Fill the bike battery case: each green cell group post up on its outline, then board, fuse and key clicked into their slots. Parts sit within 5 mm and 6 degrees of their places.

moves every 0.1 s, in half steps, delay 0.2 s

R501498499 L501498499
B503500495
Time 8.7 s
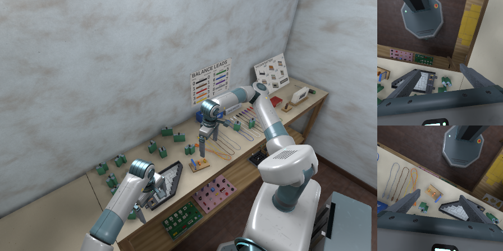C542 R520710438500600500444500417128e589656486 L455712356500600500444500417128e427663278

B509500482
B518500465
B525499450
B531498441
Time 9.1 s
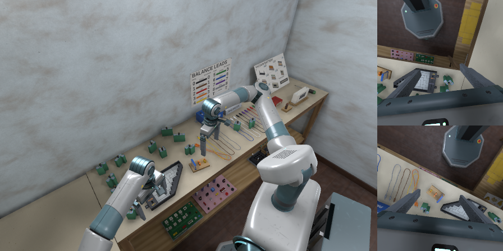C542 R523709441500600500441500419128e591656487 L454711362500600500441500419128e424663283

B533498436
B532499436
B528499442
B523499454
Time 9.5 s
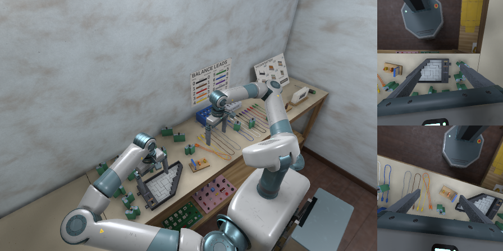C542 R534710459500600500427500431128e609656490 L452712394500600500428500431128e410663318

B515499469
B507500486
hold
hold
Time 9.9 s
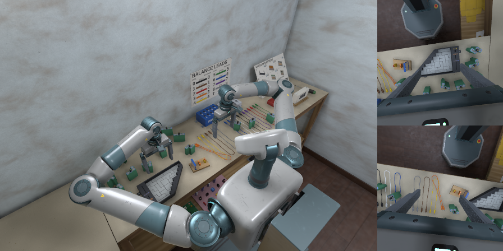C542 R545710469500600500419500441128e625656491 L455712414500600499420500441128e403663348

hold
hold
hold
hold
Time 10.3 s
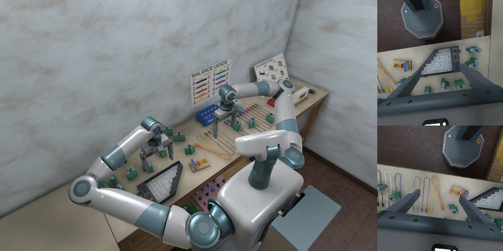C542 R545710468500600500420500441128e625656491 L455712413500600500420500440128e403663349

hold
L501498496
hold
hold
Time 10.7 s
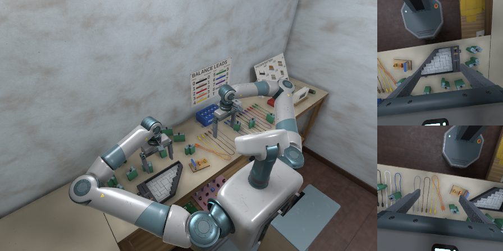C542 R545710469500600500420500441128e625656491 L455712413500600500420500441128e403663349

R504502504500502500460 L497498489
R513506512500504500460 L491498475
R534516534500508500460 L477496440
R554524556500512500460 L463496402
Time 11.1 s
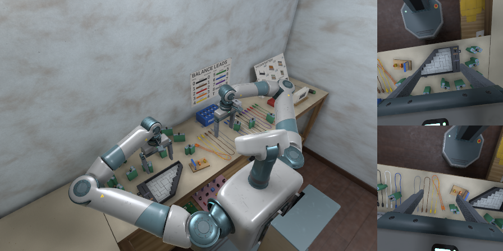C542 R545710469500600500419500441092e625656491 L455712413500600500420500441128e403663349

R573534577500518500462 L449498370
R584542589500520500500e593544474 L441498349e478518331
R589550598501522499500e591542470 L435498341e488520316
R590556600501522499500e585542468 L435498338e502522310
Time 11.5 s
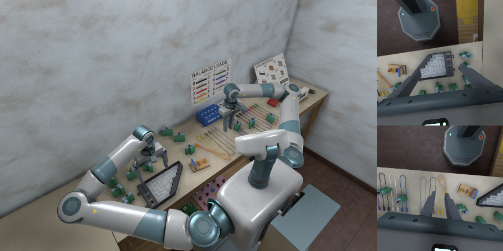C542 R554715479500600499415499448030e635662489 L448712397500600500420500441128e399665334

R591562602503524500500e577542468 L435500338e519526307
R591564602503524500500e570538467 L437500339
R594564602503524500500 L440500348
R592562603503522500500 L446500362
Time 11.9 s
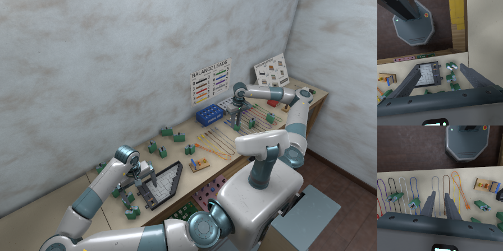C542 R569725496500600499409499459030e650669483 L437711370500600501420501441128e399668302

R592562603501522499500 L460500397
R591558602501522499500 L475498433
R591552605501524499500 L488498466
R591544605503524500500
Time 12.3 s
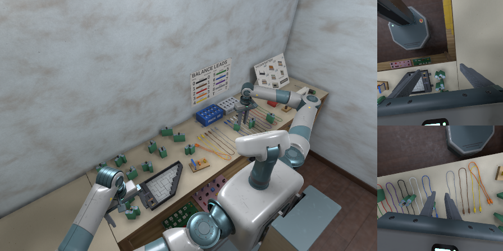C542 R585735513500600499404499472030e660675478 L428712349500600501420501441128e407673273

R590532603503524500500
R590522600503522500500e503504497
R584516595503520500500e493498504
R573516585503518500500
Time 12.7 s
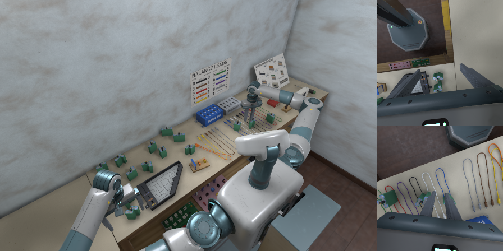C542 R600743531500600499401499486030e664678475 L427711346500600500420500441128e409674269

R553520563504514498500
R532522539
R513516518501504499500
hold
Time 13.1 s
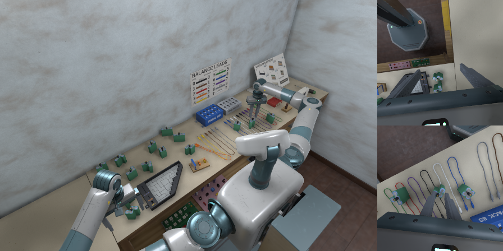C542 R612746544499600499400499495030e663678476 L427711346500600500420500441128e409674269

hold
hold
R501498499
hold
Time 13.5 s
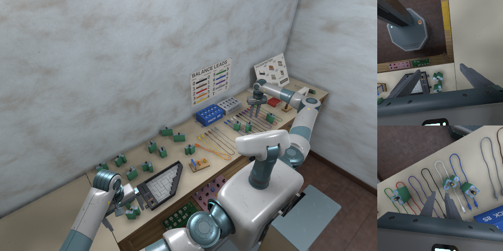C542 R613748546500600499400500497030e662678477 L427711346500600500420500441128e409674269

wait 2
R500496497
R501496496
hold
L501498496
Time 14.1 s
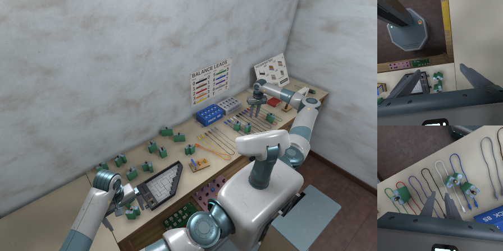C542 R614748546500600500400500497030e662678477 L427711346500600500420500441128e409674269

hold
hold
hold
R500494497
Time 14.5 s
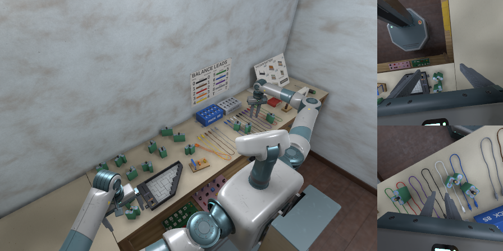C542 R614748546500600500400500497030e663678476 L427711346500600500420500441128e409674269

R498492496
R490492485
R476494470
R457496446
R445500430
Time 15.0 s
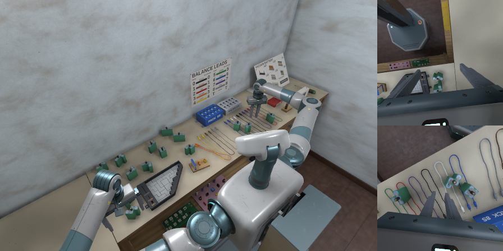C542 R613747545500600500400500497030e663678476 L427711346500600500420500441128e409674269

R450502434
R463504452501500501500
R481504474
hold
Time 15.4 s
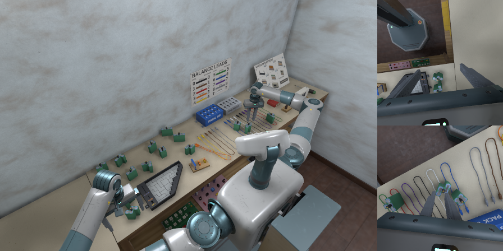C542 R604748535500600500400500497030e665679475 L427711346500600500420500440128e409674269

hold
hold
hold
R500520497
R500540497499500499500
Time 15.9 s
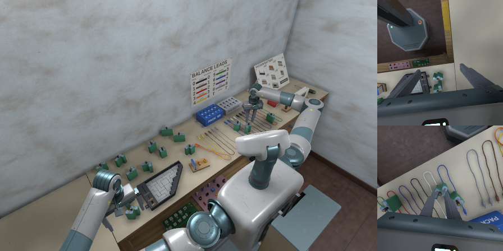C542 R603748533500600501400500497030e665679474 L427711346500600500420500441128e409674269

R500544497
R500530500500500500470
R499514499
hold
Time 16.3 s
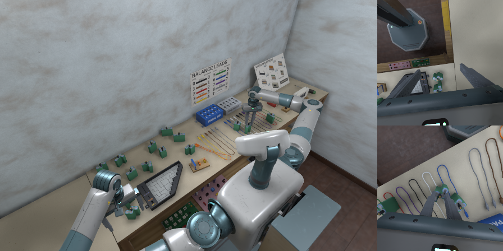C542 R603754533500600500400500497030e665680475 L427711346500600500420500441128e409674269

R500502497
R500498497
R500480497
R500454497
R499414499
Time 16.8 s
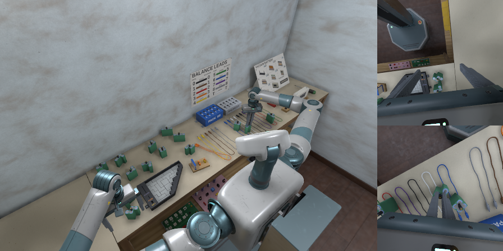C542 R603755533500600500400500497011e665680475 L427711346500600500420500441128e409674269

R496384493e494470503
R478378479500502500500e488466507
R455390460500506500500
R423424433499510499500
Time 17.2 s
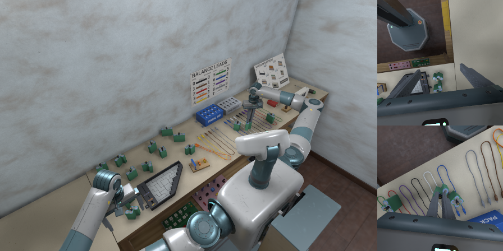C542 R602747533500600500400500497011e665678475 L427711346500600500420500441128e409674269

R397456411499514499500
R381480396500516500500
R373494389499518501500e443484534
R373498387499518501500e435482537
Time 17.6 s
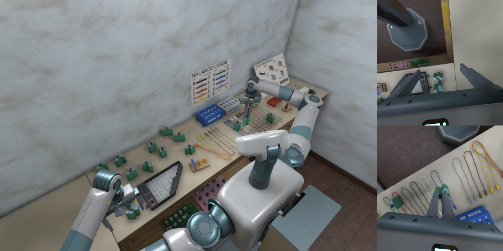C542 R594730526500600500400500501011e661674477 L427711346500600500420500440128e409674269

R372498385499518501500e419480542
R370498387499518501500e405482545
R369498385499518501500e391480546
R369498385499518501500e378482545
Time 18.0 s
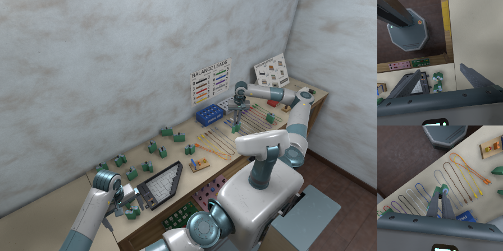C542 R570729505500600501401500512011e651671483 L427711346500600500420500441128e409674269

R369500385499518501500e365480541
R369498385499520501500e357480536
R369498385499520501500e345476528
R370498387499518501500e338476518
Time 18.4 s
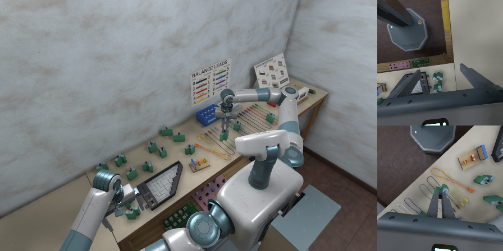C542 R547729487501600501403500523011e631668491 L427711346500600500420500441128e409674269

R370498387499518501500e332476507
R370498387499518501500e330480497
R370498387499518501500e330482486
R370498387500518503500e328484473
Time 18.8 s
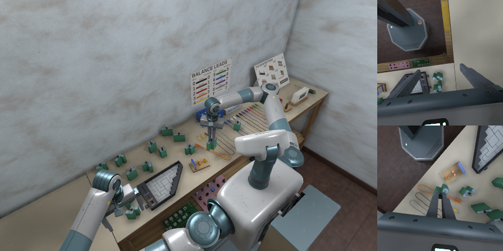C542 R525729468501600500406500534011e605663495 L427711346500600500420500441128e409674269

R372498388500518503500e329486460 L503498500
R372498388500518503500e331490449
R372498388499518501500e338490439
R372498388499518501500e345490429
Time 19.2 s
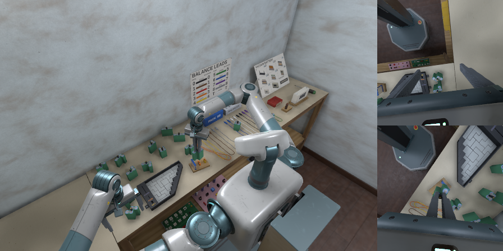C542 R502729449501600500410500544011e575660491 L427712346500600500420500441128e409674269

R373498389500518503500
R373498389500518503500
R376498392500518503500
R388496403500516503500
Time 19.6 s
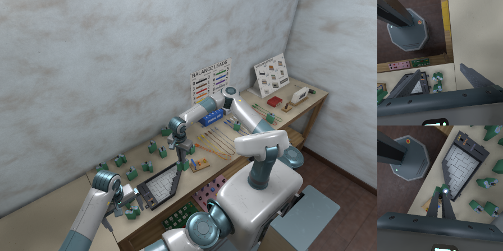C542 R483729433501600500414501552011e548658480 L427712346500600500420500440128e409674269

R407498421500514503500
R439506448
R469514474
R490526493
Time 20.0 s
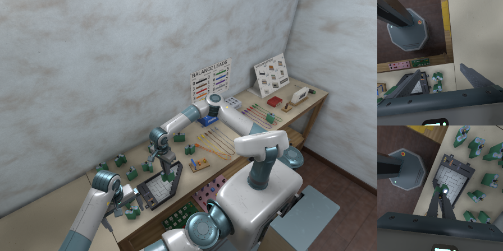C542 R460729413501600500421501561011e527658465 L427712346500600500420500440128e408674269

R499530499
R503522500
R503510497
hold
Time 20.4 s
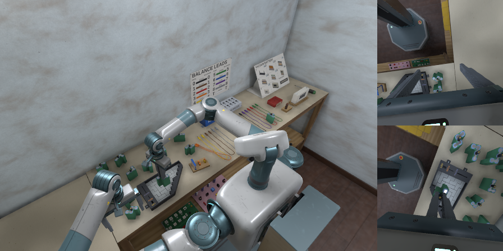C542 R456733410500600500422500562011e524660461 L427711346500600500420500441128e408674269

R503498500
hold
hold
hold
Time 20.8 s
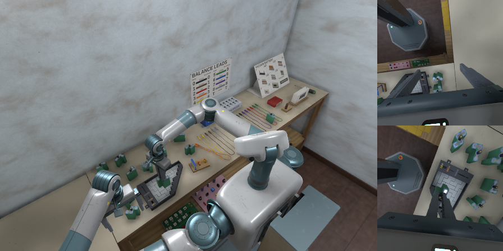C542 R456735410500600500422500562011e523661461 L427712346500600500420500440128e408674269

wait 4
R504496501
hold
hold
hold
R504508498
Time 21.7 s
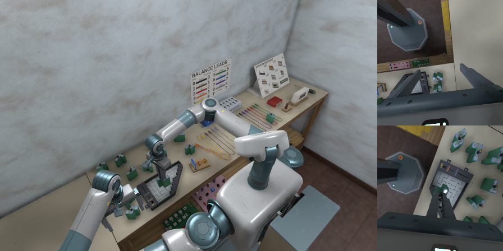C542 R456735410500600500422500562011e524661462 L427712346500600500420500441128e408674269

R504522498501502499500
R504540498
R503554497
R503566500
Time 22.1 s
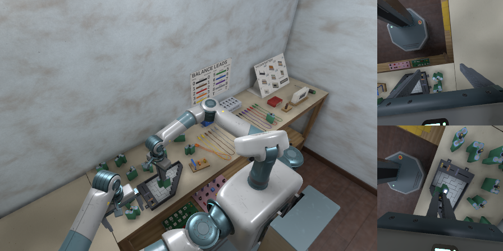C542 R456737410500600500422500563011e523662462 L427712346500600500420500441128e408674269

R504570498
R503562500
R504550498
R503530500
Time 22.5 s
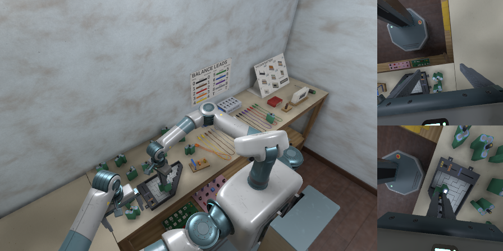C542 R456748410501600500422500563011e522668462 L427712346500600500420500440128e408674269

hold
R503500500500500503500
hold
hold
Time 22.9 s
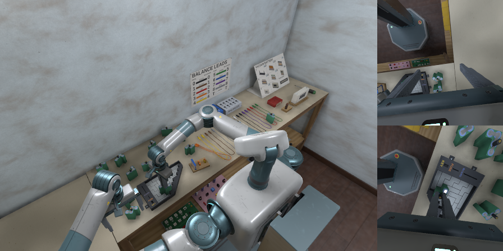C542 R456754410501600500422500563011e522673462 L427711346500600500420500441128e408674269

R501498501500500500500
R501498501500500500510
R503498500500500500509
hold
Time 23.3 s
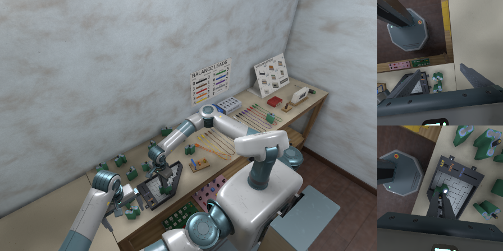C542 R456754410500600500422500563011e522673462 L427712346500600500420500440128e408674269

hold
R503490500
R501472499
R503456500
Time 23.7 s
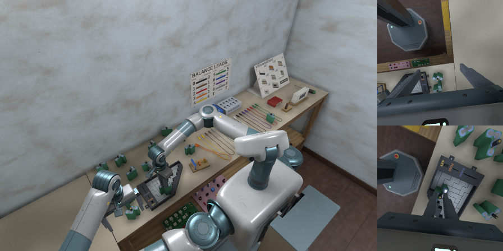C542 R456754410500600500422500563020e522673462 L427712346500600500420500440128e408674269

R507446504
R523454519500500500510
R545470542
R573486571500502500500e570482563
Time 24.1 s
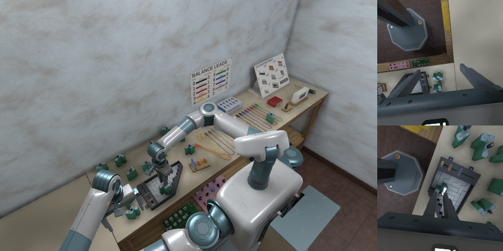C542 R456747410500600500422500563020e522669462 L427712346500600500420500441128e408674269

R596496596
R613498611500504500500
R618498616
R621498619
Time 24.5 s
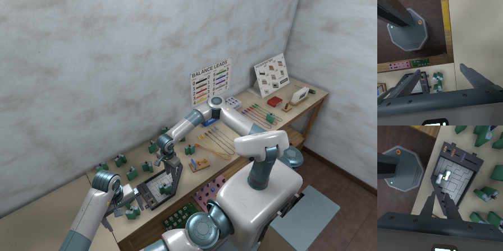C542 R468745423500600501423499564030e533666471 L427712346500600500420500441128e408674269

R621498619
R621498619500502497500
R621498619500504497500e653502553
R621498619e653500542
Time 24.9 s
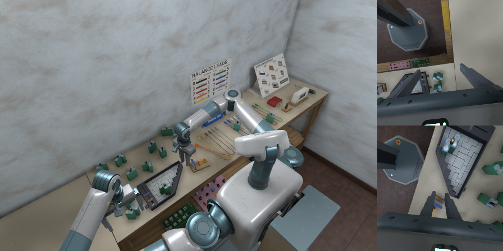C542 R486745440499600500424499564030e557666486 L427712346500600500420500441128e409674269

R620498621500504500500e652502530
R621500619e651508521
R621500619e649508511
R621498619501502499500
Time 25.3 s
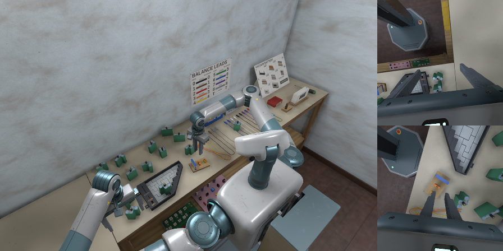C542 R509744463499600500425499566030e584666494 L427711346500600500420500441128e409674269

R620498621501504499500
R620498621
R620500621
R621500619500502500500e615512477
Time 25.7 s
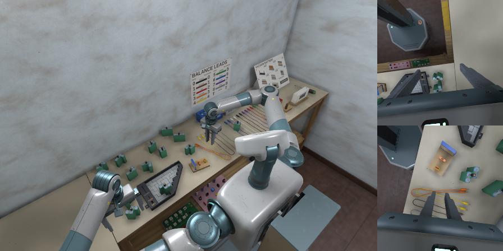C542 R529744484499600500426500567030e610668495 L427712346500600500420500441128e409674269

R621498619500504500500e601510474
R621498619e591510473
R620498621501504499500e580512473
R618498619e567512475
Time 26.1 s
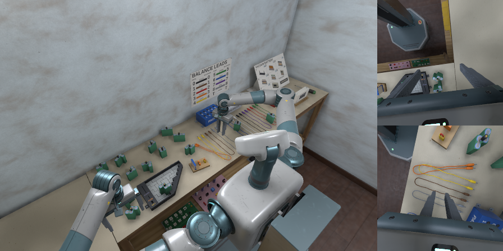C542 R549745504499600499427500569030e631670491 L427711346500600500420500441128e409674269

R618498619e553510478
R615502614501502499500e542508482
R608506607
R586512586503504500500
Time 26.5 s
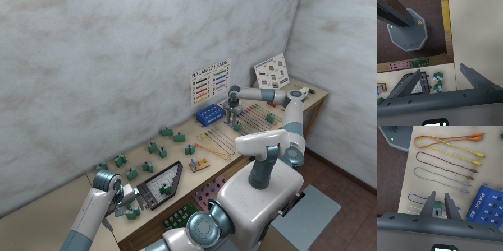C542 R569745525500600499428500569030e644672487 L427711346500600500420500441128e409674269

R558520558
R531520532
R515514514501500499500
hold
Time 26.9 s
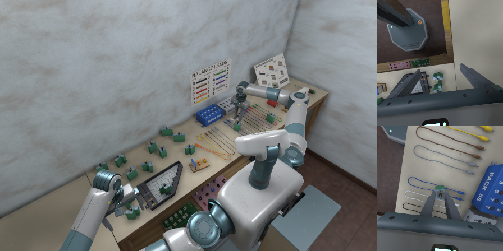C542 R583747539499600499429500571030e649674485 L427711346500600500420500441128e409674269

hold
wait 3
R498498496
R497498497
hold
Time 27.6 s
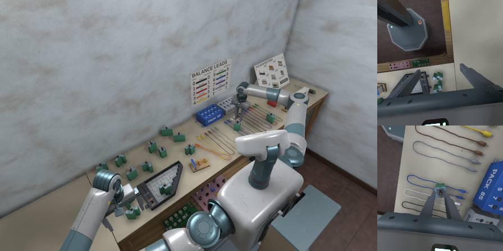C542 R584749540500600500429500571030e649675485 L427711346500600500420500441128e409674269

hold
R500498497
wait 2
R501518499
R501536499
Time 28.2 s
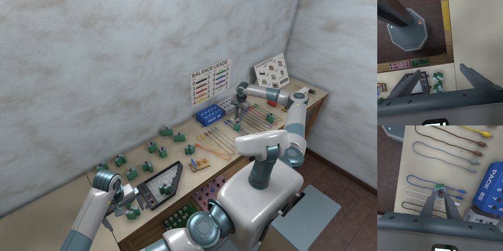C542 R584749540500600500429500571030e649675485 L427711346500600500420500441128e409674269

R501540499
R501530499500500500470
hold
R501504499
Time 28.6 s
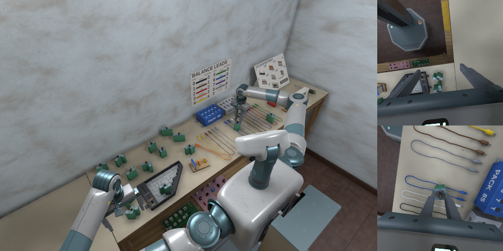C542 R584753540500600500429500571030e648676485 L427711346500600500420500441128e409674269

hold
R501500499
R503482497
R503456497
R503416497
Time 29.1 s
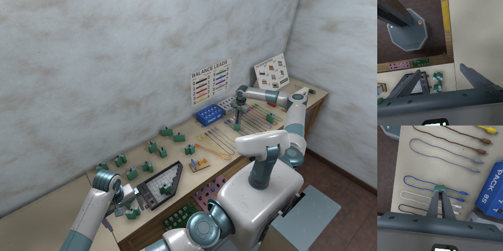C542 R584755540500600500429500571011e648677485 L427711346500600500420500441128e409674269

R496386493e500462497
R481378479500502500500e492456500
R462388459500504500500e487456502
R433422431500506500500
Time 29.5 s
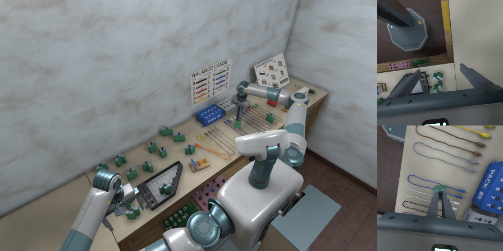C542 R584744540500600500429500571011e649674484 L427711346500600500420500441128e409674269

R406454407500508500500
R390480389500510500500
R383490382500512500500e444482522
R382496381499512501500e430480525
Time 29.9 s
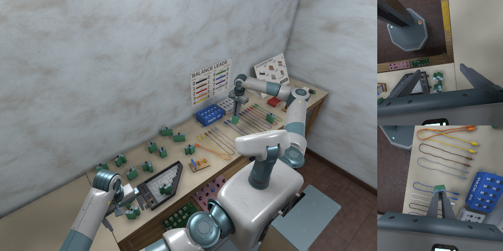C542 R574730530500600500432500573011e646668485 L427711346500600500420500440128e409674269

R381498378497512500500e417478527
R380498379499512501500e409482527
R380498379499512501500e396482526
R380498379499512501500e386476522
